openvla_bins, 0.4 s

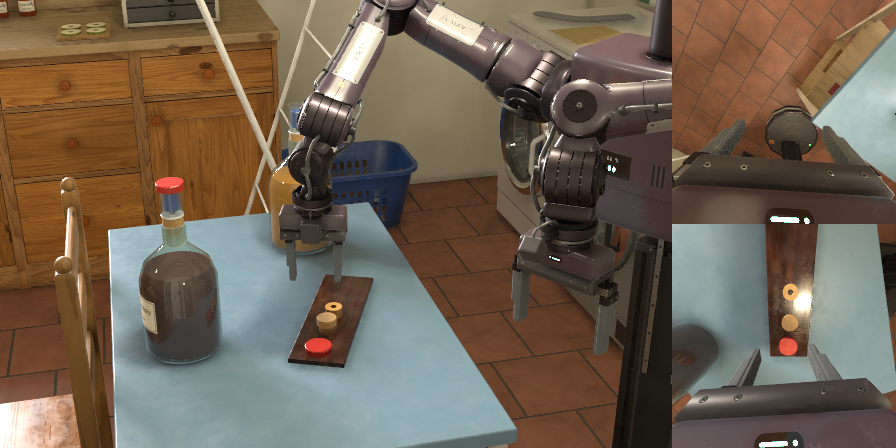R -36 85 1687, 2 91 42, 99 2 -10, 67. L 287 132 1248, 2 91 41, -70 -28 66, 110. Base. Camera 919, -2 -91 -42

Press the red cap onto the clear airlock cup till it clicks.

132 191 125 128 128 128 155 128 128 128 128 128 128 255 128 128 128
